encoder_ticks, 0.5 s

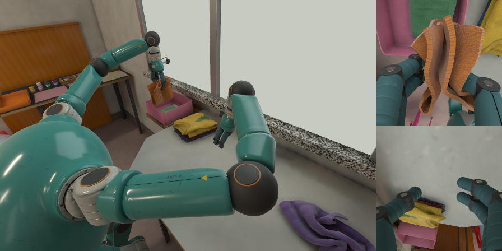R joints 123 83 -71 99 -68 81 36, 558 -208 134, 10 32 -94, -98 -15 -15, 49, tips 0 -34 145, 12 33 147, -12 33 147. L joints 136 72 -75 78 -75 108 -50, 581 267 213, 0 -1 -100, 0 -100 1, 6, tips 0 12 144, 12 -12 146, -12 -12 146. Torso joints 274. Base. Camera 104 -586 598, 50 66 -56, 76 -64 -8
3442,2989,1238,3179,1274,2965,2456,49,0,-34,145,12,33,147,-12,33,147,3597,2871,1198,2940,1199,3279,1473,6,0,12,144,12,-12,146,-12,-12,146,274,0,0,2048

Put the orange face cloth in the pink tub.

3442,2989,1238,3178,1274,2965,2455,50,0,-34,145,12,32,147,-12,32,147,3618,2766,1139,2758,1174,3254,1383,0,0,4,140,12,-3,143,-12,-4,144,274,0,0,2048
